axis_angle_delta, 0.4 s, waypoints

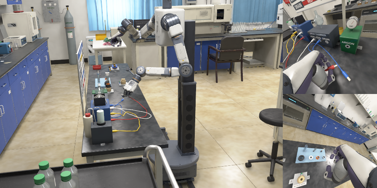R 436 -289 334, 0 0 -100, 84 -55 0, 12, tips 17 28 107, 18 66 108, 6 44 74, -10 40 66, -21 39 60. L 425 228 44, 27 -23 -93, -64 -77 0, 1, tips 19 -34 106, 19 -56 107, 6 -45 63, -10 -43 56, -22 -42 51. Base. Camera 584 2206 725, -13 -94 -32, -99 15 -3

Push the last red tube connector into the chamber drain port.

right position: 0.0 0.1 0.0; thumb: 0.0 0.0 0.0; index: 0.0 0.0 0.0; middle: 0.0 0.0 0.0; ring: 0.0 0.0 -0.1; little: 0.0 0.0 0.0
left position: 3.1 6.9 -0.3; rotation: 0.01 0.00 1.00 29.3; gripper: 0.1; thumb: 0.1 -1.2 -0.7; index: 0.3 1.1 -0.6; middle: 0.0 0.0 0.1; ring: 0.0 0.0 0.0; little: 0.1 0.1 0.0
base: 0.0 0.0 0.0
